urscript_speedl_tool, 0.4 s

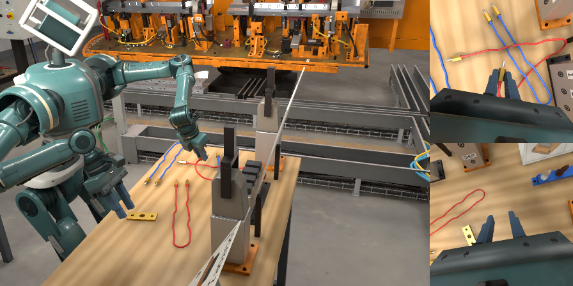R -242 586 844, 43 89 -13, -30 0 -95, 32. L -56 651 1269, 30 89 33, 75 0 -67, 15. Base. Camera 739, -1 43 90, 100 2 0

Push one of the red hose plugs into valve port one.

speedl(in_tool([0.000, 0.000, 0.000, 0.00, 0.00, 0.00]), a=5) # right
rq_move(181) # right
speedl(in_tool([-0.001, 0.103, 0.014, -0.61, 0.01, 1.24]), a=5) # left
rq_move(255) # left
set_base([0.000, 0.000, 0.000])
